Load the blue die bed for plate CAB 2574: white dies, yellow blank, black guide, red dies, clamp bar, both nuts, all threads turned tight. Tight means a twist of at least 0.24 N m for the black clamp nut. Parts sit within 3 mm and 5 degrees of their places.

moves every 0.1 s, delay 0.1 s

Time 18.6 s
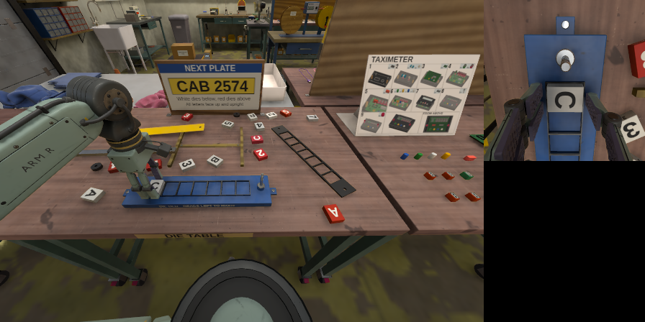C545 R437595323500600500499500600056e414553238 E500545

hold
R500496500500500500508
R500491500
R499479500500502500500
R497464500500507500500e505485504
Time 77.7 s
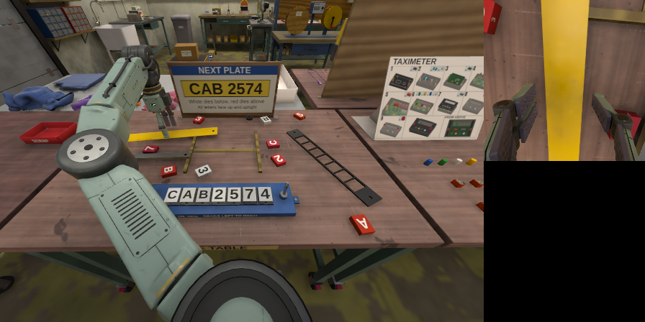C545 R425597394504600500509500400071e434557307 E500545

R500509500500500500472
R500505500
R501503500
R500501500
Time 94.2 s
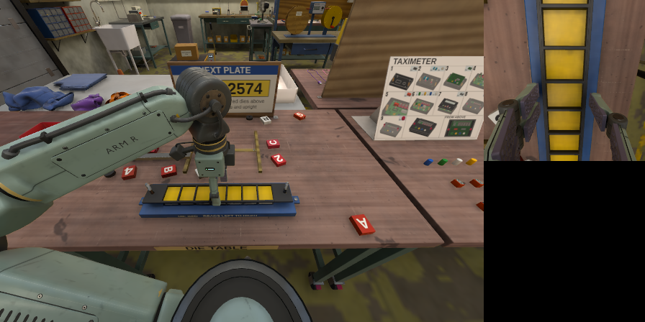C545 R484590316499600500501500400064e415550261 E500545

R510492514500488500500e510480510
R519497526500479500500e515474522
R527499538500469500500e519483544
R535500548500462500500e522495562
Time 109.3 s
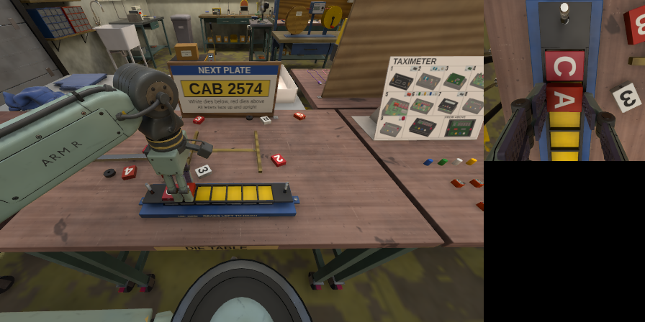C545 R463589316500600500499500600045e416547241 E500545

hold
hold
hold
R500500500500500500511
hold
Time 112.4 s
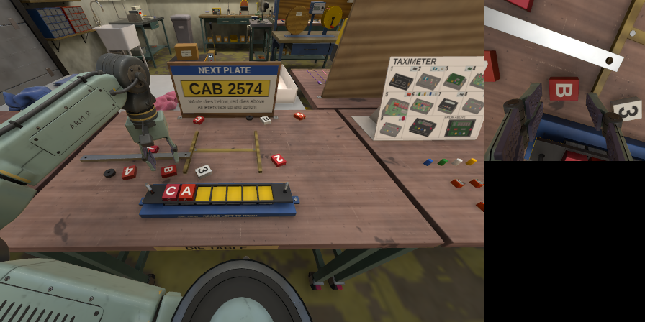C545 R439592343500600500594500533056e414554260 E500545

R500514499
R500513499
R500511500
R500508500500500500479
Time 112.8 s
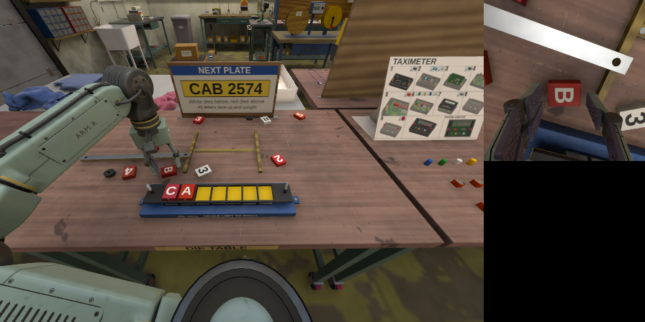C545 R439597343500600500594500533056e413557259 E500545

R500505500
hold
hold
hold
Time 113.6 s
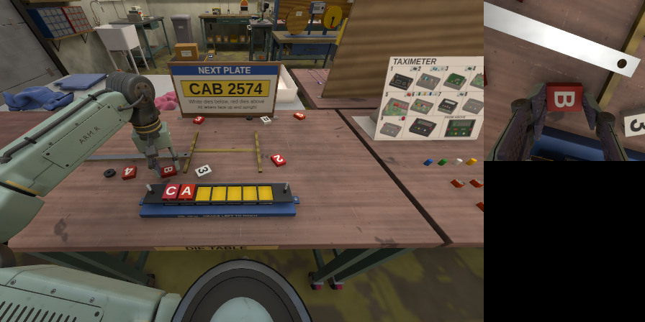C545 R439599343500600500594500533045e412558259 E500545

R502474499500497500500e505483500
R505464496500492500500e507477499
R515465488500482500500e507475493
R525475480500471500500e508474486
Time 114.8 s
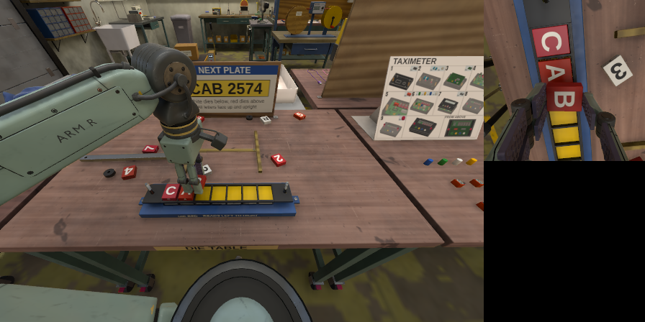C545 R472583317499600500506500600045e417542248 E500545

Re497507502
hold
hold
hold
hold
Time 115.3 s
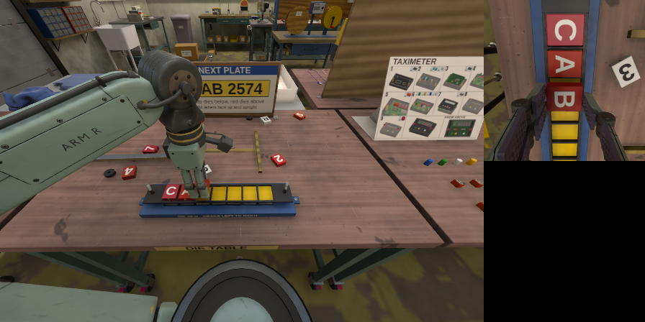C545 R474585316500600500499500600045e416545249 E500545

R500504500
R500507501
R501509501
R501508500
R500508500
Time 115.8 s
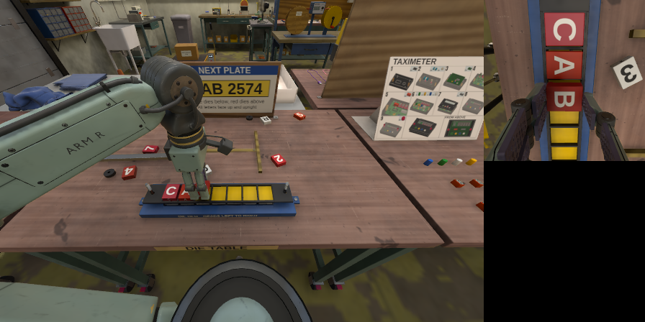C545 R474587316500600500499500600045e416545249 E500545

R500506500
R500505500
R500503500
R500502500
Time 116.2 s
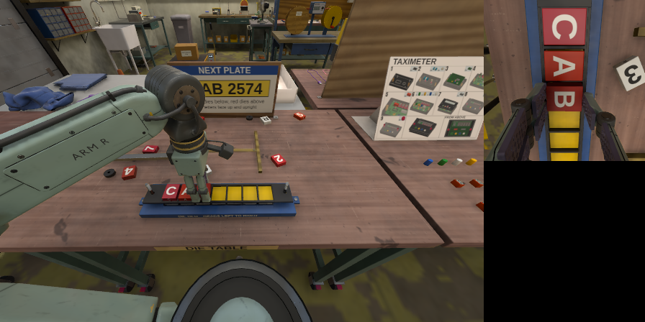C545 R474590316500600500499500600045e415547249 E500545

hold
hold
R500501500500500500511
hold
hold
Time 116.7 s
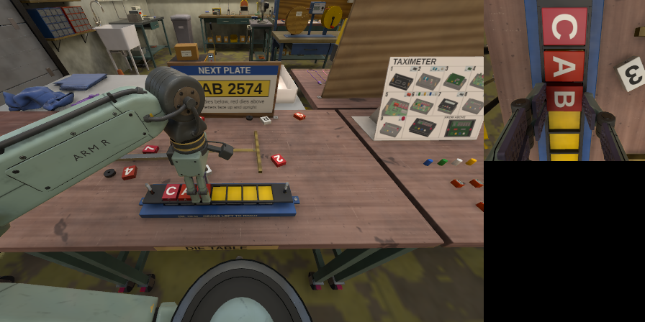C545 R474590316501600500499500600045e415547249 E500545

hold
hold
hold
R500496500500500500508
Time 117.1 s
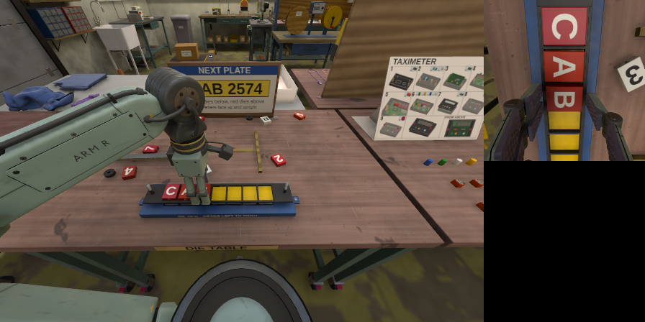C545 R474590316500600500499500600056e415547249 E500545

R500490500
R501487501500502500500
R502489502500506500500
R507493505500516500500
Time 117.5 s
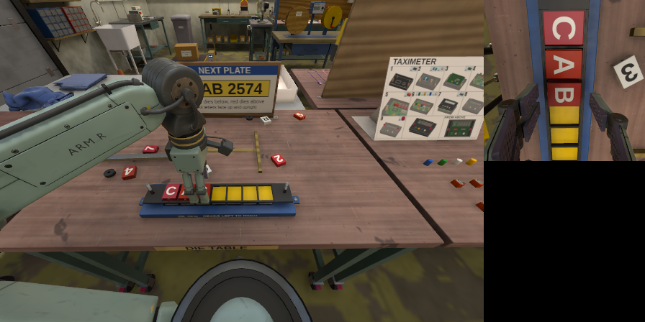C545 R474587316501600500501500600064e416546249 E500545

R513497509500529500500
R521499514500539501500
R528500520500545501500e505510552
R536500525500547500500e511504556
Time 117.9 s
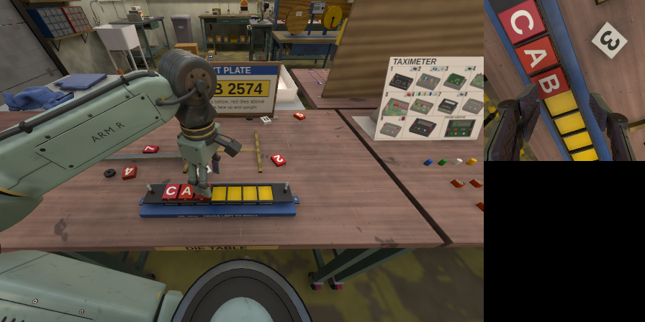C545 R480585321500600500543500590064e415549260 E500545

R540501528499547500500e518492552
R543500529500548500500e523493554
R543500529500548500500e525502557
R543500530501548499500e528510558
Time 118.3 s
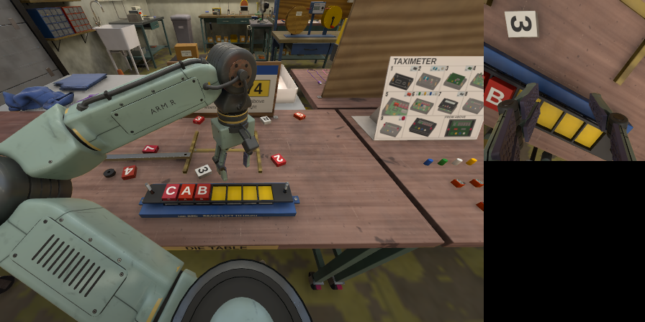C545 R497585332500600499590501544064e422548282 E500545

R543501530500548499500e531503550
R543501529501547500500e534495541
R543500530501547500500e536499540
R540499528501547499500e536507539
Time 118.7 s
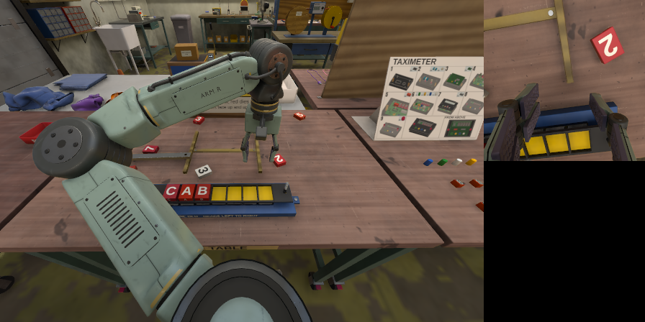C545 R514585344499600499597500477064e435549304 E500545

R537500526500547499500e533501530
R531503522501546499500e528499522
R523509517501542500500e521506518
R515514511501533500500e511512513
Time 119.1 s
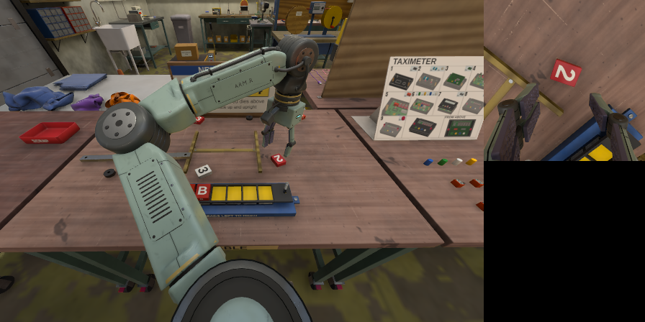C545 R528586354500600499564500423064e449549317 E500545

R508516507501521499500e504508506
R503512502501510499500e499502500
R500505500e498499498
hold
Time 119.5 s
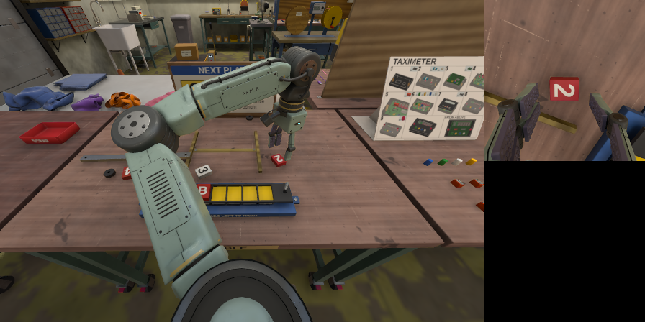C545 R532592356500600500541500409064e452553320 E500545

hold
hold
R499506500
R499512499
R499515499
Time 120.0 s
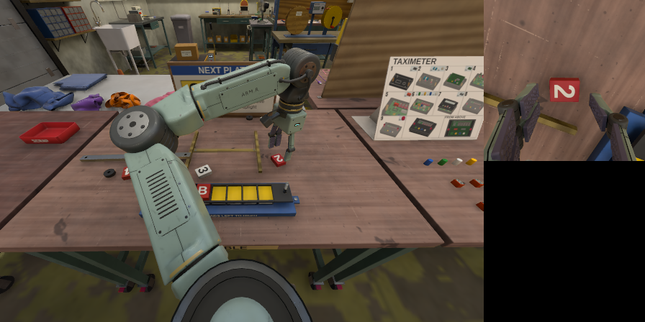C545 R531593356500600500541500409064e451553320 E500545

R499514500
R499512500
R500510500500500500471
R500506500
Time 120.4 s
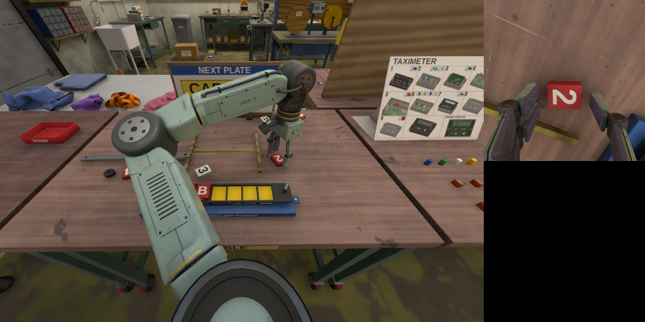C545 R531598356500600500541500409064e450556320 E500545

hold
hold
R500500500
hold
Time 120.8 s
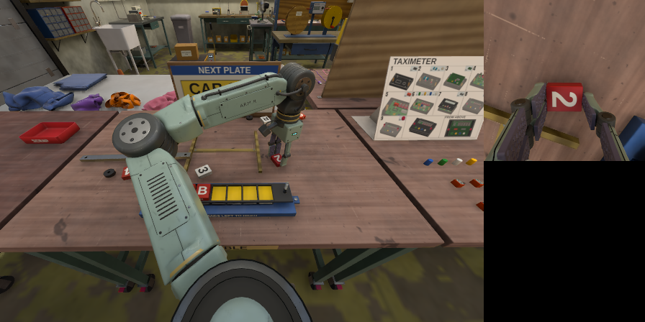C545 R531599356500600500541500409046e450557321 E500545

hold
R500495500
R500487500
R499472499500496500500e504483497
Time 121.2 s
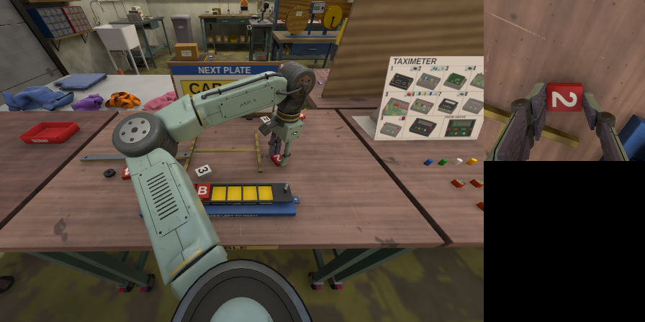C545 R531598356500600500541500409045e450556321 E500545

R498462498500491500500e504476494
R493466494500479500500e499475489
R488476490500467500500e493477484
R481488484500458500500e483480477
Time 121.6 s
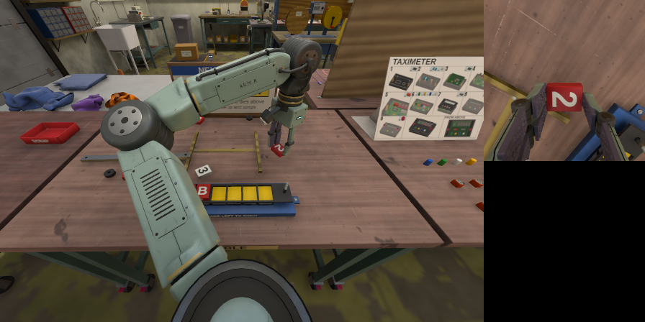C545 R529586354500600500559500419045e451549318 E500545

R475496479500454500500e476482470
R469500474499453500500e471485464
R465501471499451499500e468497465
R464500469499452499500e468500463
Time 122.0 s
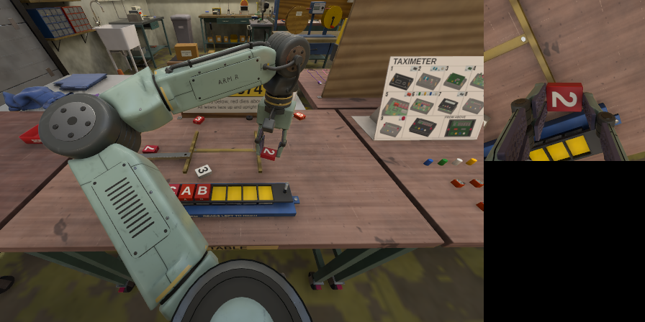C545 R519583346500600501596500471045e442541306 E500545

R463500468499451500500
R462500468499451501500e471499455
R463500468500452500500e474503455
R463500469500452500500
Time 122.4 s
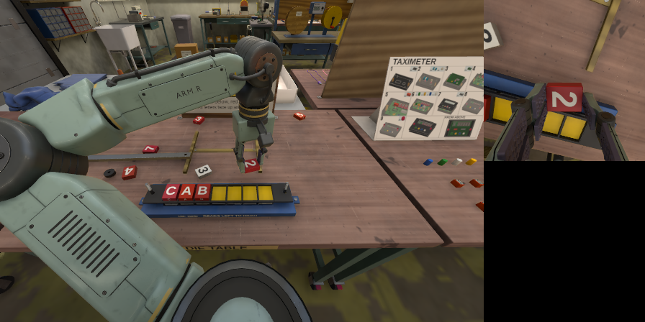C545 R504583333500600501592500538045e429540289 E500545

R464499469499451500500
R467500473499452500500e485502453
R471500476499452500500e485511462
R478500482499455500500e490509472
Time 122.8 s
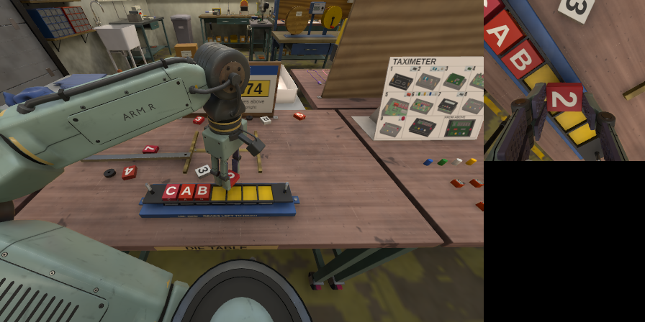C545 R490583321500600501548499588045e421540268 E500545

R484500487499460500500e494504478
R491503493500473500500e498502487
R495506497500485500500e499502493
R498505499500494501500
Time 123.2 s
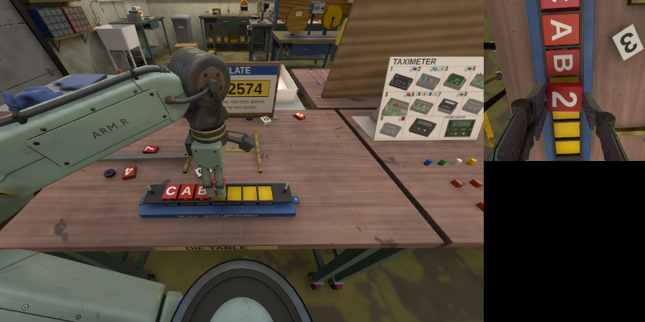C545 R484584316500600500502500600045e418543258 E500545

R500501500
R501499500500500500500
hold
R500500500
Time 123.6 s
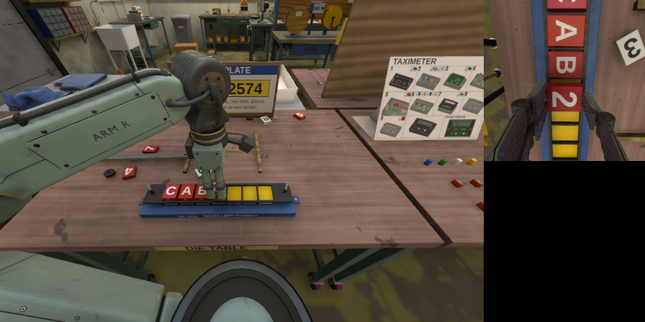C545 R484585316500600500498500600045e418543257 E500545

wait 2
R500503501
R500507501
R501509501
R501508501
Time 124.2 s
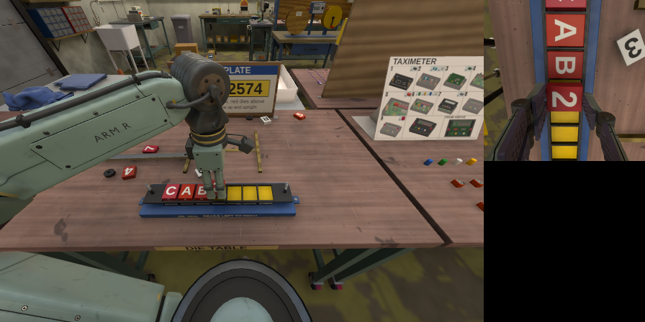C545 R484586316500600500499500600045e417543258 E500545

R500507500
R500506500
R500505500
R500503500
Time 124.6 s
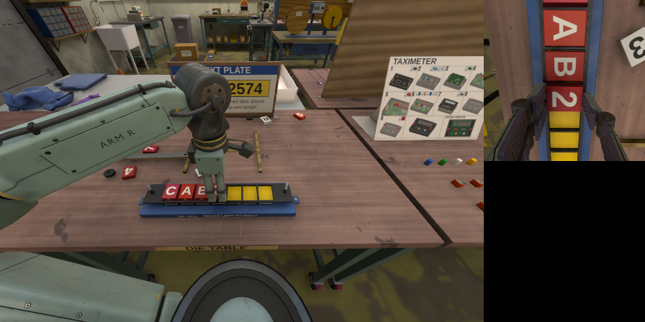C545 R484589316500600500499500600045e417544258 E500545

hold
hold
R500501500500500500511
hold
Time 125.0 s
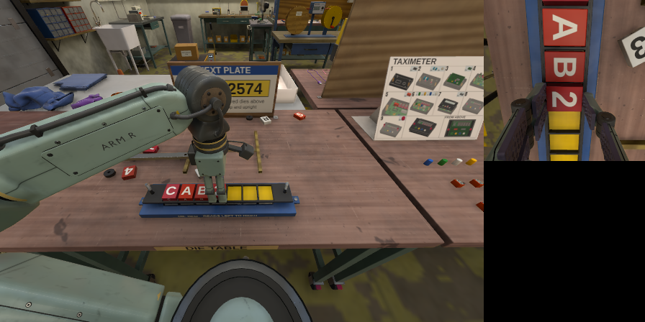C545 R484590316500600500499500600045e417545258 E500545

hold
hold
R500496500500500500508
R500490500
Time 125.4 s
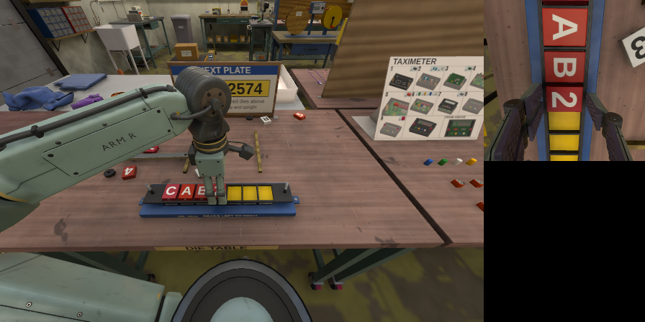C545 R484590316500600500499500600056e417545258 E500545

R502486502500502500500
R505488506500506500500
R512493515500516500500
R521498527500527500500
